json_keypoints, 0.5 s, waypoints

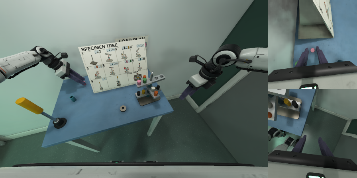R 450 -302 892, 8 4 -100, 44 -90 0, 56. L 620 379 840, 17 -39 -91, -92 -40 0, 36. Base. Head 0 50. Camera 147 0 1307, 64 0 -76, 0 -100 0
{"right": {"points": [440.0, -306.3, 1011.1, 433.2, -268.1, 891.5, 466.7, -335.9, 891.8]}, "left": {"points": [600.0, 425.1, 949.0, 594.4, 367.4, 840.3, 645.3, 389.7, 840.1]}, "base": [0.0, 0.0, 0.000], "head": [-0.001, 0.870]}

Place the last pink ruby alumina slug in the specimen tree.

{"right": {"points": [439.5, -306.9, 1011.2, 433.1, -268.1, 891.6, 466.4, -336.0, 891.8]}, "left": {"points": [600.1, 424.5, 939.1, 605.1, 372.2, 830.0, 635.0, 385.4, 829.9]}}
